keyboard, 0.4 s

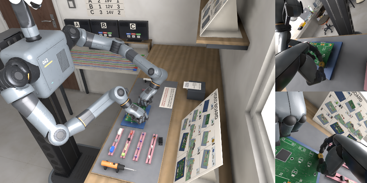R -42 810 763, 1 100 -1, 92 -1 -40, 6, tips 16 30 107, 25 60 109, 6 45 63, -14 43 56. L -2 811 901, 0 100 -1, 82 0 58, 7, tips 16 -30 107, 25 -61 109, 6 -45 63, -14 -43 56. Base. Camera 1653, -4 61 79, 100 6 0

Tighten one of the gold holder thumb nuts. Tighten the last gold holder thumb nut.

R> d2 r2 w2 q19 z8 thumb 0 -4 0 index 0 5 0 middle 0 -1 4 ring 0 -1 4 L> d1 r1 w1 q19 z7 thumb 0 4 0 index 0 -5 0 middle 0 1 5 ring 0 1 4 B 0 0 -0.1
